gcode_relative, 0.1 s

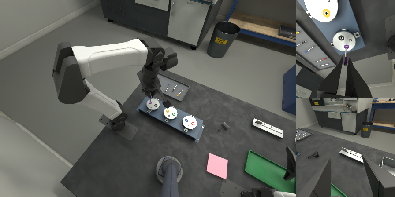R 283 -368 128, 80 53 -27, 58 -80 14, 75. L 219 209 114, 15 20 -97, -79 61 0, 14. Camera -99 36 633, 48 28 -83, 51 -86 0

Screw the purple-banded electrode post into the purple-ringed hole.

T2 G91 G1 X0.0 Y0.6 Z0.5 A0.4 B-0.1 C10.0 S9.5
